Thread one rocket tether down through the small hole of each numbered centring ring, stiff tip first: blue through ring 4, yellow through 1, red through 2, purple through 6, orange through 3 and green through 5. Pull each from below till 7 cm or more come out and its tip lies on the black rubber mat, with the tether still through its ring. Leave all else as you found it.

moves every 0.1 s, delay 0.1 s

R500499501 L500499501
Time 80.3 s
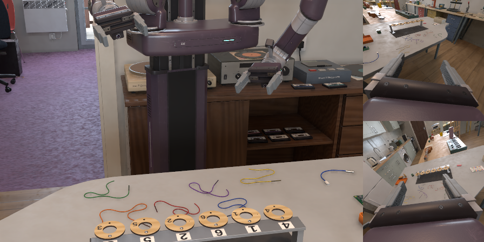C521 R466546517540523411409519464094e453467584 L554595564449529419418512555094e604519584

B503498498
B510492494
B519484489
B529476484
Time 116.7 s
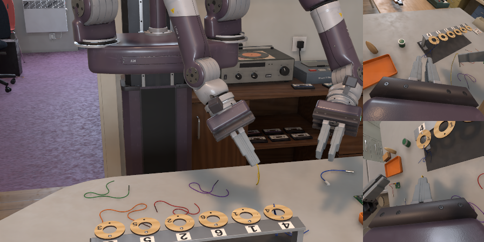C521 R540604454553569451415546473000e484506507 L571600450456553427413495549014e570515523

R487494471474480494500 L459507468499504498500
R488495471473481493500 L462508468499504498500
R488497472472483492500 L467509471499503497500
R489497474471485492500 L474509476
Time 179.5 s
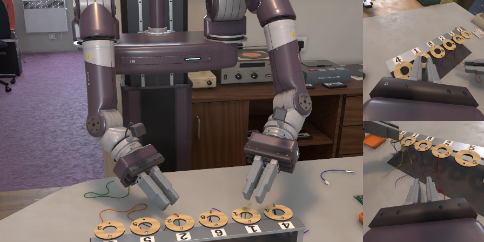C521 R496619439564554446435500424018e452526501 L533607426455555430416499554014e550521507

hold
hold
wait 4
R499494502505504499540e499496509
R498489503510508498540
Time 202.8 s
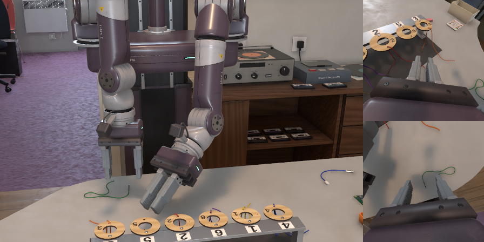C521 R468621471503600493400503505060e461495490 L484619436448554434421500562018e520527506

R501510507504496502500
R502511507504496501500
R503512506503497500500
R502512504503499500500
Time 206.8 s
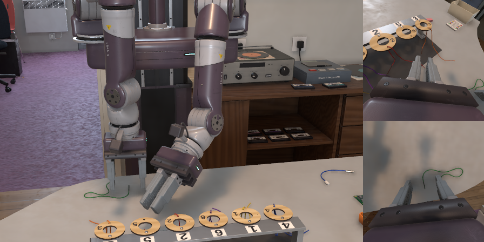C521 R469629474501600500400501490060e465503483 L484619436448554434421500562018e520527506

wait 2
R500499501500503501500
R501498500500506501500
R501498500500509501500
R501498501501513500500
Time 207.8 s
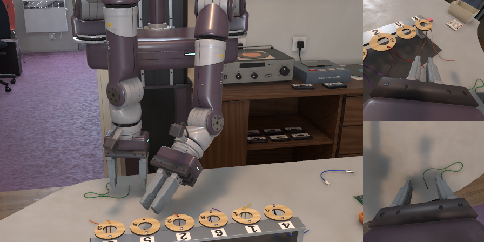C521 R470628474499600500400499501060e466502484 L484619436448554434421500562018e520527506

R500501501501488499500
R500500502501494500500
hold
hold
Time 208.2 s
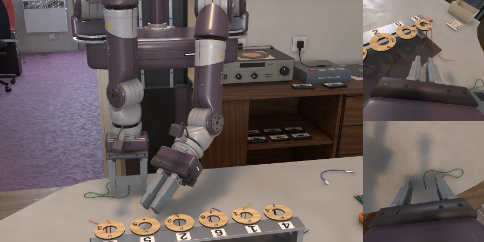C521 R470629474499600500401499490060e466503484 L484619436448554434421500562018e520527506

R500500501500500499500
hold
hold
hold
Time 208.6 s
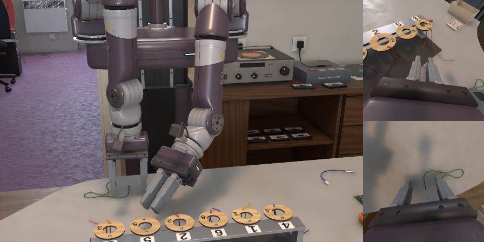C521 R470629474500600499401500490060e466503484 L484619436448554434421500562018e520527506

R500500501500500500460
R500501501499500500460
R499503503499500499468
R499504503
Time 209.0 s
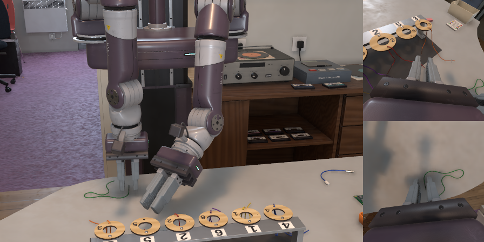C521 R470630474501600499401500490013e466504483 L484619436448554434421500562018e520527506

R499505503
R499504502
R500504502499501501500
R500503502
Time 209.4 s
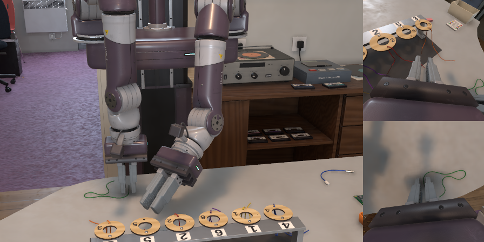C521 R470632474501600500400501490013e466506483 L484619436448554434421500562018e520527506

R500503502
R499503502
R500503501
R500504502
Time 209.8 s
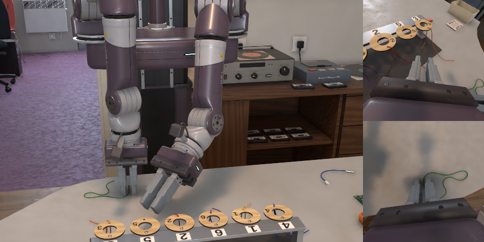C521 R470633474501600500400501491014e466507483 L484619436448554434421500562018e520527506

R500499501500500500500
R500499499499500500500
hold
hold
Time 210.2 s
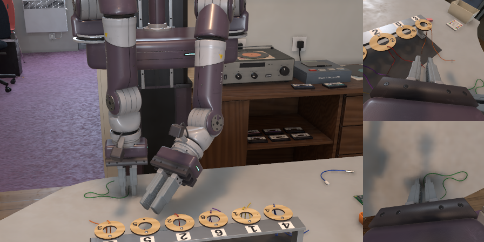C521 R470633473501600499400501491013e466507483 L484619436448554434421500562018e520527506

hold
hold
R500499503500500501487
R500500504
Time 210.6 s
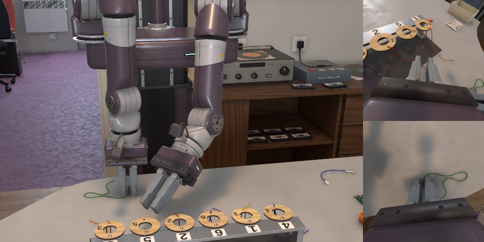C521 R470633474501600499400500491000e466507483 L484619436448554434421500562018e520527506

hold
hold
hold
hold
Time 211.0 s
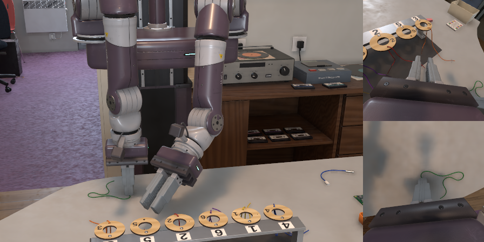C521 R470633474500600499400500491000e466507484 L484619436448554434421500562018e520527506

hold
hold
R499500503
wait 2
R500499501499500500500
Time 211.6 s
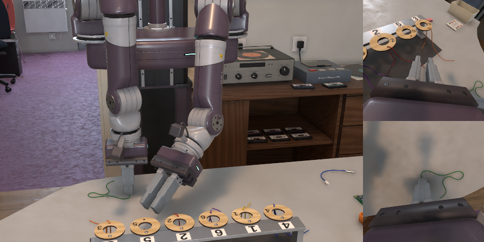C521 R470633474500600499400500491000e466507484 L484619436448554434421500562018e520527506

R500493501
R500485499498503499500
R500477495494509498500
R499473491491514496500
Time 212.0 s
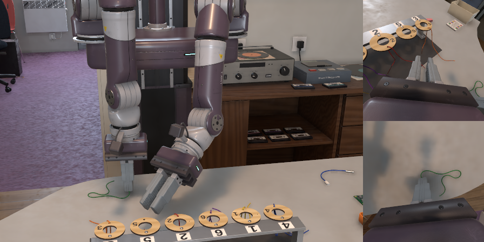C521 R470629473502600497400501494000e465504486 L484619436448554434421500562018e520527506

R498471485487514495500
R498472478483512494500
R498473472480508492500
R499475465478502489500
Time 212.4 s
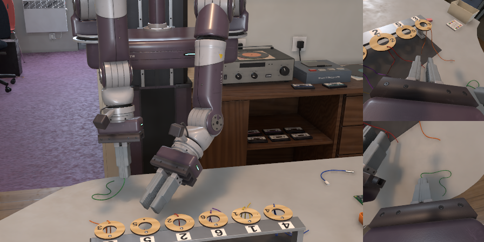C521 R469616464509595471402513512000e459493494 L484619436448554434421500562018e520527506

R500476461476496488500 L500496501500500500496
R501479459475489488500 L500488503501500500500
R502483460474485488500 L504478501
R501497499499500500500 L501504500499500500500
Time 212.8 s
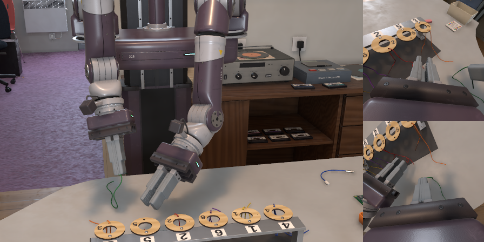C521 R468610455519587454403524506000e454492495 L484615437448555434421500562014e521522506

hold
hold
L500498501
hold
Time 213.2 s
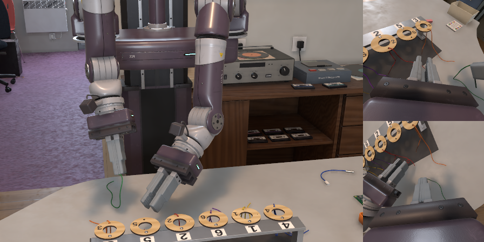C521 R468610454519587454403524506000e454492495 L484619436448554434421500562014e520526506

hold
hold
hold
hold
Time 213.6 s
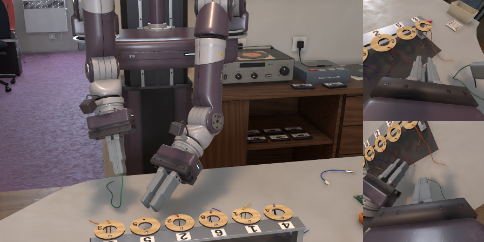C521 R468610454519587454403524506000e454492495 L484619436448554434421500562014e520526506

hold
R500497500498498499500
R500495498496496499500
R501493493493494498500
R502492487489492497500
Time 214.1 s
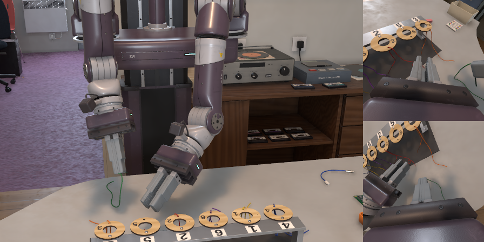C521 R468609454521585452403525502000e453492495 L484619437448554434421500562014e520526506

R502492483487491496500
R502492480486490495500
R503493479485490495500
R503494478485491495500
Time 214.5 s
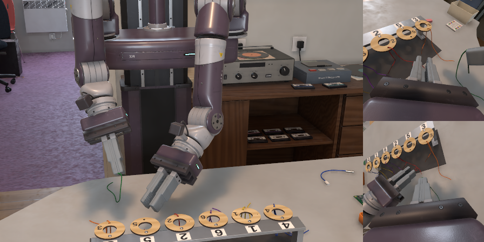C521 R469605445534572440406529482000e447497492 L484619437448554434421500562014e520526506

R504495479485491495500
R504494479485492495500 L500497501
R504495479484492496500 L501490502501500500500
R505495479484491496500 L503481502502500500500
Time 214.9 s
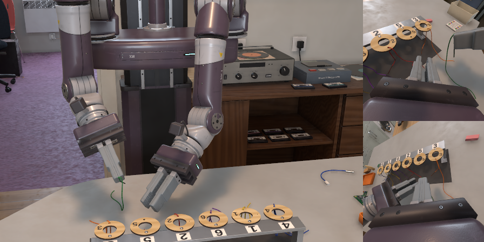C521 R470604437544558432410529467000e443503490 L484618437448554434421500562014e520526506

R506496480484491496500 L511470496502499500500
R507496481484492496500 L520464487501497501500
R507497482484492497500 L530472476500496501500
R508498483484492497500 L535485468500495500500
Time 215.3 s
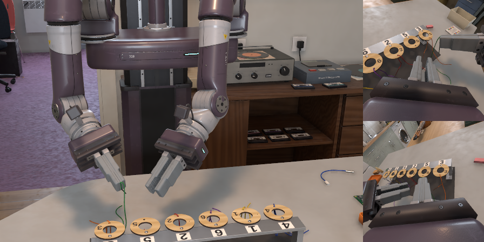C521 R473602427557537427418523448000e439516486 L489606433450555433420499560014e525514506

R508499484484492497500 L534498467499495500500
R508499485484492498500 L528505471499495500500
R509499488485493499500 L518507481499497499500
R510500491486494499500 L510506489499498499500
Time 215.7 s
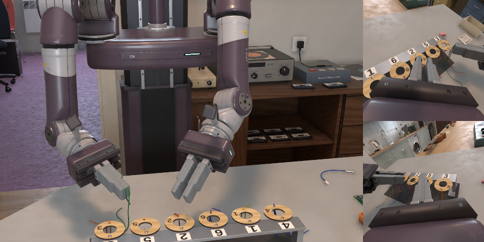C521 R476602420567518428426512434000e437528484 L502606420454555430416499554014e531520501

R513500492488495499500 L504503496
R514501494491497500500
R512501496494498500500
R508501499497499500500
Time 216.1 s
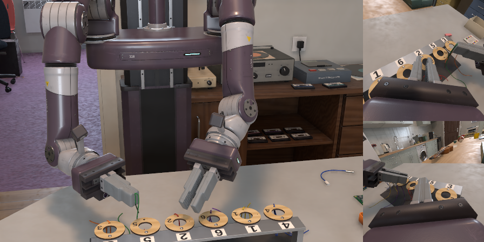C521 R481603416572506431431502428000e439536483 L504607418455555429415500553014e531521501

R504500500
R502499501
hold
hold
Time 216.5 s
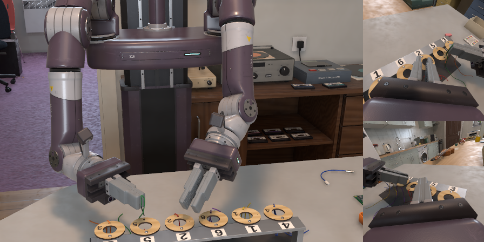C521 R483603416572505431431501428000e440537483 L503607418455555429415500553014e531521501

hold
hold
hold
R500498500
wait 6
R500501502
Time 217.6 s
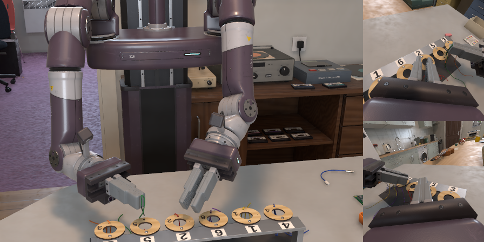C521 R483603416572505431431501428000e440537483 L503607418455555429415500553014e531521501

R500502502
R500503501
R500503501
R500503501
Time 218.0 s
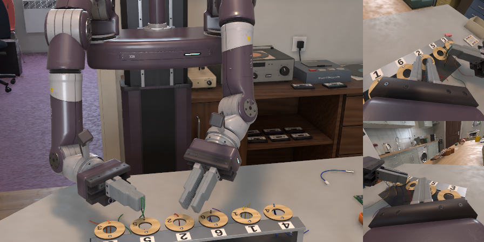C521 R483604416572505431431501428000e440538483 L503607418455555429415500553014e531521501

R501503501
R501503502
R501503502
R501504502
